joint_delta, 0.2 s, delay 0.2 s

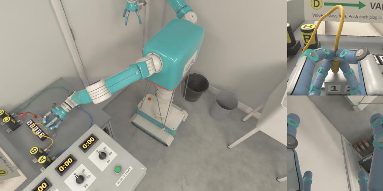R joints 120 42 -74 94 120 -96 -10, 392 -53 274, 0 0 -100, 0 100 0, 126, tips 0 -73 123, 72 0 123, 0 72 123, -72 0 123. L joints 59 100 -99 94 -163 81 93, 333 823 84, 7 99 -14, 68 5 73, 12, tips 0 11 122, 8 0 121, 0 -14 122, -17 0 122. Torso joints 342. Base. Camera -315 883 982, 30 -49 -82, -82 -56 4

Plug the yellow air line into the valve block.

R501496499496500499499500 L489483497484502494513488t500480487i475500481m500528480r529500481 B500500500
